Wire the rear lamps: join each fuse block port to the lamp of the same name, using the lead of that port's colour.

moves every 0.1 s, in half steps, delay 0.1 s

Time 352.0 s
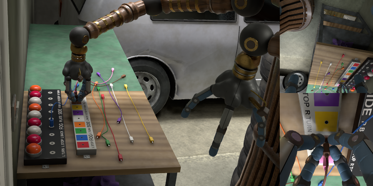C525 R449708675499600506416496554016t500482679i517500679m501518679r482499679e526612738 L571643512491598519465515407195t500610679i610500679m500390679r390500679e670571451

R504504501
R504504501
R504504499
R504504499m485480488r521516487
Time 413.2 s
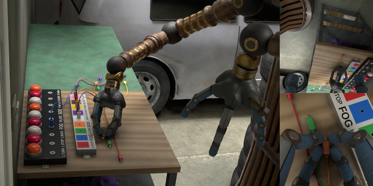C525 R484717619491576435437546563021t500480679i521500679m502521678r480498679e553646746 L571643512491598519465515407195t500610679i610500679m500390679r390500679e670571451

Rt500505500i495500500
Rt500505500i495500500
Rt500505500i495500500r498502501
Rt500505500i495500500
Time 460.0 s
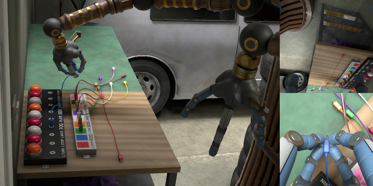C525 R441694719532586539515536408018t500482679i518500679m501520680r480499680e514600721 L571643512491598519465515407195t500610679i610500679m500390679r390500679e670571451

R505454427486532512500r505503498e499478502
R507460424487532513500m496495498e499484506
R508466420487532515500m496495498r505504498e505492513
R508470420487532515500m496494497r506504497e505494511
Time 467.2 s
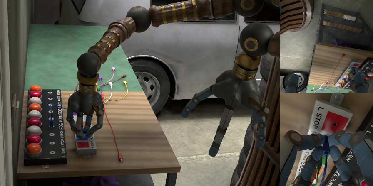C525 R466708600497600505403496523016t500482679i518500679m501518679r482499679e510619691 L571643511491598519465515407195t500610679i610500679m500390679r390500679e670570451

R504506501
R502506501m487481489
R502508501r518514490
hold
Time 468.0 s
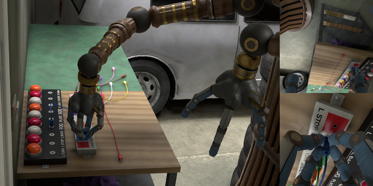C525 R466709600497600505403496523016t500482679i518500679m501518679r482499679e510619691 L571643512491598519465515407195t500610679i610500679m500390679r390500679e670571451

R502512501
R502512501
Rr519515489
hold
Rm485481489
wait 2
R501510504
Rr519516489
R501512504
Rm484481489
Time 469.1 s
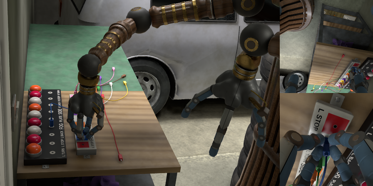C525 R466709600497600505403496523016t500482679i518500679m501518679r482499679e510620690 L571643511491598519465515407195t500610679i610500679m500390679r390500679e670571451

R501514504
hold
R501514504
hold
Rr519517489
Rm483481489
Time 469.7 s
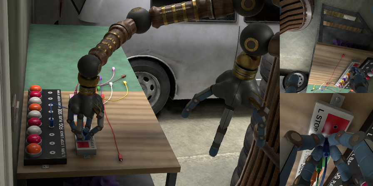C525 R466710600497600505403496523016t500482679i518500679m501518679r482499679e510620690 L571643511491598519465515407195t500610679i610500679m500390679r390500679e670571451

hold
R499512506
hold
R499512506r519518489
R499514506
R499516506
Rm482482490
R499514506
hold
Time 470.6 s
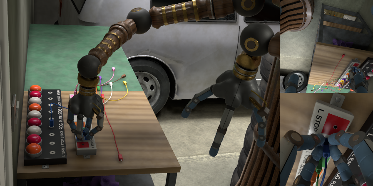C525 R466710600497600505403496523016t500482679i518500679m501518679r482499679e510620690 L571643511491598519465515407195t500610679i610500679m500390679r390500679e670570451

Rr519519489
Rm481482489
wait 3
R501514504
R501516504
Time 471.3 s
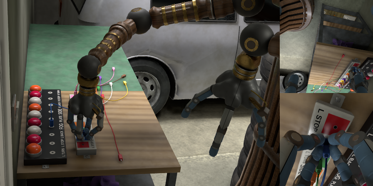C525 R466711600497600505403496523016t500482679i518500679m501518679r482499679e510620690 L571643512491598519465515407195t500610679i610500679m500390679r390500679e670570451

Rm481482489
R501516506r520519488
Rr520520488
hold
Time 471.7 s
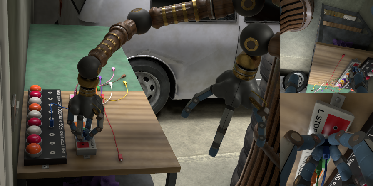C525 R466711600497600505403496523016t500482679i518500679m501518679r482499679e511621690 L571643512491598519465515407195t500610679i610500679m500390679r390500679e670570451

Rm480482488
hold
R501510504
R502504501
R502500501r520520487
R502500501
R502500501r521519486
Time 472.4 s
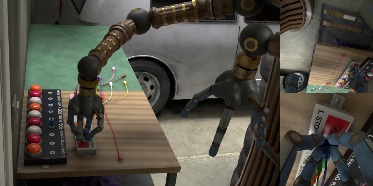C525 R466711600497600505403496523017t500482679i518500679m499520680r480501680e511621690 L571643512491598519465515407195t500610679i610500679m500390679r390500679e670571451

Rr522518486
Rm482479487
Rr523517485
hold
Rt500496500i504500500m483483487r518517485
R504502499e498496490
Rt500496500m483484486r518516485
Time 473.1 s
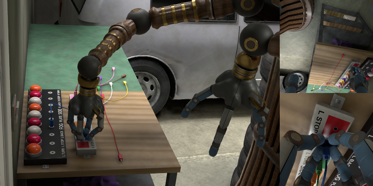C525 R467711599497600504403496523019t500481679i519500679m499520680r480501680e511621690 L571643512491598519465515407195t500610679i610500679m500390679r390500679e670570451

R504500499m484483487r518515486
Rm485483488r519514487
Rm486482489r519513487
Rm487482489r519512488
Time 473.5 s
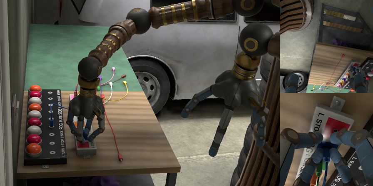C525 R467711599497600504403496523025t500478679i522500679m497522678r478503678e510620690 L571643512491598519465515407195t500610679i610500679m500390679r390500679e670570451

Rr519511488
Rm488482489
Rm488482490r519510489
Rm489482490
Rt500496500i505500500m489487491r515509490
R504498499m490488491r514509490
Rm490489492r513508491
R504496499m491489492r512507491
R504496499t500499500m492489493r512507492
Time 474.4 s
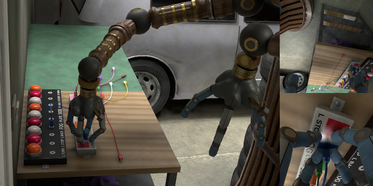C525 R467711598497600504403496523029t500474679i526500679m496523677r477504677e510620689 L571643512491598519465515407195t500610679i610500679m500390679r390500679e670570451

Rm493490494r511506493
Rm494490495r511505494
Rm494491495
Rm495491496r510504495
Rm496492497r510503496
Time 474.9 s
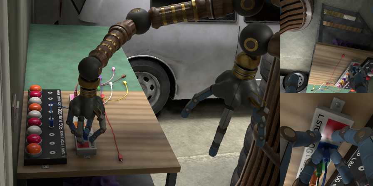C525 R467711598497600504403496523031t500473679i527500679m496524677r476504677e510620689 L571643512491598519465515407195t500610679i610500679m500390679r390500679e670570451

Rr509503496
Rt500495500i505500500m497498498r504502497
R504498499m498499498r502501497
Ri504500500m498500498r501501497
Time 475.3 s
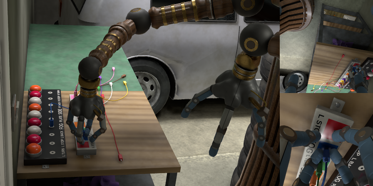C525 R468711598497600504403496523036t500470679i530500679m496525677r476503676e510620689 L571643512491598519465515407195t500610679i610500679m500390679r390500679e670570451

Rm499501499r500500499
Rm500501499r499500500
Rm501501500r498499501
Rm502502501r497498501
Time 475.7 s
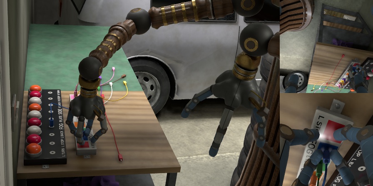C525 R468711598497600504403496523039t500468679i531500679m496527676r474503676e510620689 L571643511491598519465515407195t500610679i610500679m500390679r390500679e670570451

Rm503503502r496498502
Rm503503502r496498502
Rm502503501
Rr498499501
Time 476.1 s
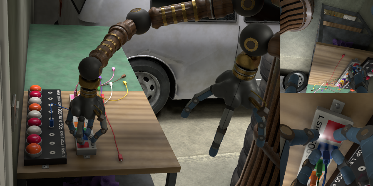C525 R468711598497600504403496523042t500468679i531500679m499530678r470501678e510620689 L571643511491598519465515407195t500610679i610500679m500390679r390500679e670570451

R499490506498500499500t500504500i495500500m501496500r503499501
R494472518493500496500t500510500i490500500m501490500r509500500
R488462526491500496500t500511500i488500500m500489500r511500500
R488464526495500497500t500512500i488500500m500488500r512500500
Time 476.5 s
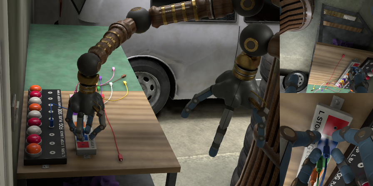C525 R466706600499600500403499523027t500477679i524500679m500523679r476500679e511619694 L571643511491598519465515407195t500610679i610500679m500390679r390500679e670570451

R491476521t500509500i491500500m500491500r509500500
R495486512t500503497i493500495m500493495r507500495
R498494507t500507496i488500494m500488494r512500494
Rt500507496i488500494m500489494r511500494
